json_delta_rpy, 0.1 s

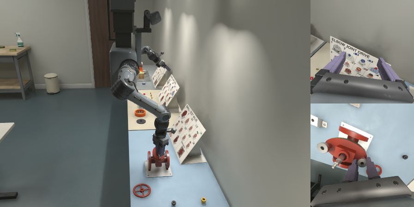R 226 -501 972, 0 1 -100, 57 -82 -1, 27. L 393 546 1209, 72 26 -64, 34 -94 0, 94. Base. Camera 71 -1687 1856, 9 90 -42, 100 -8 3

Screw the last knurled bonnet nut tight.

{"right": {"position": {"x": 0.7, "y": -0.3, "z": -0.1}, "rotation": {"roll": 0.2, "pitch": 0.0, "yaw": -12.0}, "grip": 0.00}}
